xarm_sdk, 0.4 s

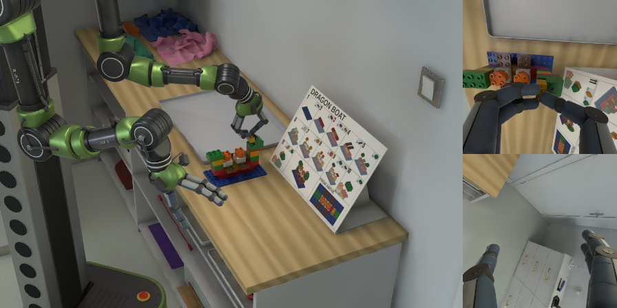R 560 -268 1073, 75 -7 -66, 66 -5 75, 126, tips 0 -75 146, 12 74 147, -12 74 147. L 480 351 899, 3 2 -100, 74 67 3, 0, tips 0 9 129, 12 -8 131, -12 -8 131. Base. Camera 1057 -1452 2106, -28 78 -56, 94 33 0
right.set_servo_cartesian([560.2, -268.0, 1073.5, 131.5, 0.3, 85.2])
right.set_gripper_position(850)
right.move_thumb(0.0, -74.9, 145.6)
right.move_index(11.5, 73.7, 146.7)
right.move_middle(-11.5, 73.7, 146.7)
left.set_servo_cartesian([480.4, 351.2, 899.5, 178.1, 0.3, 132.1])
left.set_gripper_position(0)
left.move_thumb(0.0, 8.6, 129.3)
left.move_index(11.5, -8.4, 130.6)
left.move_middle(-11.5, -7.8, 130.5)
base.move(0.0, 0.0, 0.0)

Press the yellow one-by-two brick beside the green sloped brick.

right.set_servo_cartesian([560.0, -268.0, 1073.6, 131.4, 0.4, 85.2])
right.move_index(11.5, 73.6, 146.8)
right.move_middle(-11.5, 73.6, 146.7)
left.set_servo_cartesian([481.8, 350.3, 896.5, 178.0, 0.3, 132.1])
left.move_thumb(0.0, 4.6, 126.2)
left.move_index(11.5, -5.3, 128.7)
left.move_middle(-11.5, -5.5, 128.9)
